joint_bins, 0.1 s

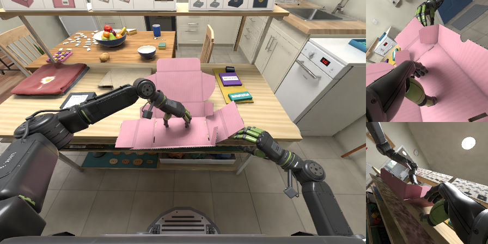R joints -19 31 16 112 125 -54 -85, 381 -220 840, 52 67 -53, 31 43 85, 40, tips 15 18 124, 21 75 126, 4 73 125, -12 76 122, -28 78 109. L joints 70 30 -76 87 94 -62 -39, 486 27 817, 2 -1 -100, -3 100 -1, 72, tips 15 -3 124, 21 -91 125, 4 -91 125, -12 -92 122, -27 -91 109. Torso joints 338. Base. Head 0 50. Camera 95 -1 1303, 64 0 -77, 0 -100 0

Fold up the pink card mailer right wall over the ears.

152 137 109 121 124 119 139 112 128 128 128 128 128 128 127 129 128 128 128 128 128 128 128 128 128 128 128 128 128 128 153 128 128 128 128 128 128 128 128 128 128 128 128 128 128 128 128 128 128 128 128 128
